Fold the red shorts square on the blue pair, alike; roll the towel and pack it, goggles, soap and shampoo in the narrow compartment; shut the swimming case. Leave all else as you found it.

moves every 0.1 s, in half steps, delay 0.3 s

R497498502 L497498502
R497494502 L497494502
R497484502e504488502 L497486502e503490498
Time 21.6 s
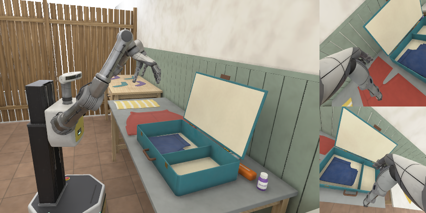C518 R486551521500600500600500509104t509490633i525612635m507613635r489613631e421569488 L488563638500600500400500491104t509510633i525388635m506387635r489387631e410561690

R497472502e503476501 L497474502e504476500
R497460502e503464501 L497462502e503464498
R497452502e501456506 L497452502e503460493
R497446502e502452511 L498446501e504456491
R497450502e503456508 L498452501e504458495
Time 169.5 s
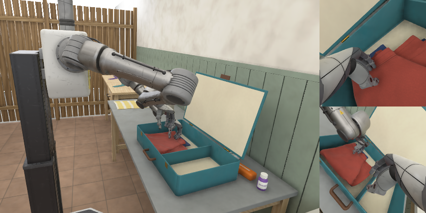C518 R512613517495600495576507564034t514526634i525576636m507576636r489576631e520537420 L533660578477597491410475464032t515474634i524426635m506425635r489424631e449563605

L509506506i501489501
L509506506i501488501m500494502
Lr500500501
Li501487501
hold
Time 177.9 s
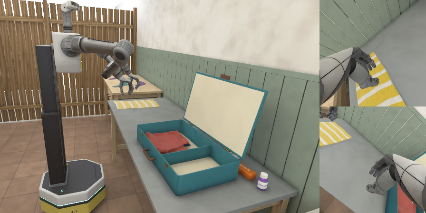C518 R434603665500600500589500546034t514526634i525576636m507576636r489576631e444517575 L438616770492600497405491470034t515474634i525424635m507424636r489424632e350535811

B499562498
B499560498
B499557498
B499554498
B499551498
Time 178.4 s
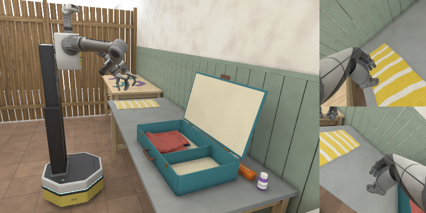C518 R423603693500600500589500546034t514526634i525576636m507576636r489576631e431517606 L427616799492600497405491471034t515474634i525424635m507424636r489424632e339535843

B499548499
B499544499
B499541498
B499537498
B499533499
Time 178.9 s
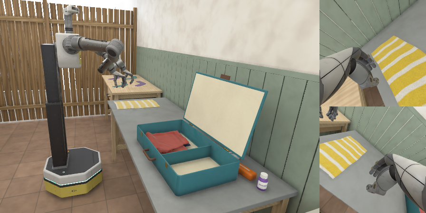C518 R412603720500600500589500545034t514526634i525576636m507576636r489576631e421517631 L418616826492600497405491471034t515474634i525424635m507424636r489424632e330535869

B499529499
B499526499
B500521499
B500517500
B500513500
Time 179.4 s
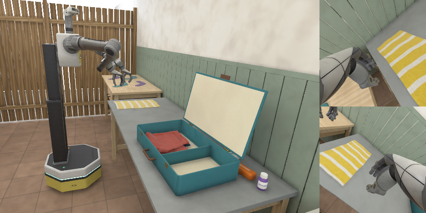C518 R407603735500600500590500545034t514526634i525576636m507576636r489576631e414517647 L412616841492600497404491472034t515474634i525424635m507424636r489424632e325535885

B499508500
B500504500
hold
hold
hold
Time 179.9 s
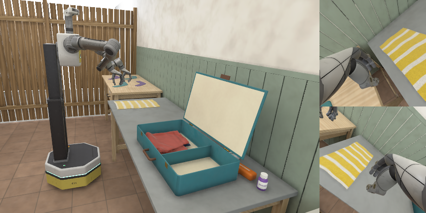C518 R405603740500600500590500545034t514526634i525576636m507576636r489576631e412517653 L411616845492600497404491472034t515474634i525424635m507424636r489424632e323535891

hold
hold
R497500499 L497500499
R497508499e501508502 L497508499e503512498
R499522498e501522502 L499522498e503526498
